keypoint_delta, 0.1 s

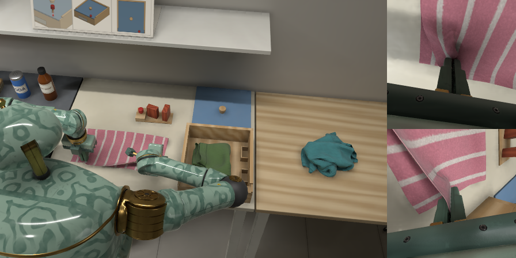R -113 1189 857, 8 76 64, 10 -64 76, 2. L -393 1194 858, -1 100 1, 99 1 -15, 3. Base. Camera 1213, 1 77 64, 100 -2 0

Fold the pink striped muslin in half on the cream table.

R501496505498510488501488514 L493502501513500499488499503 B500500500
